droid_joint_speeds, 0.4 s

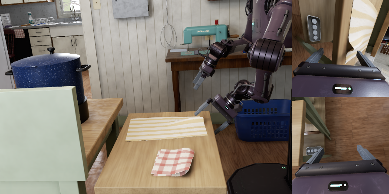R joints 0 44 -43 131 -6 -78 64, 403 -122 794, 56 0 -83, 0 -100 0, 110. L joints 47 55 -129 119 66 -55 -34, 371 205 712, 75 3 -66, 66 3 75, 110. Torso joints 673. Camera 449 1464 1224, 13 -95 -29, -99 -11 -8

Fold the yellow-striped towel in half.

[-0.01, -0.01, 0.01, 0.00, 0.00, 0.00, -0.01, 0.00, -0.31, -0.02, 0.30, -0.19, -0.11, 0.13, 0.02, 0.00, -0.001]
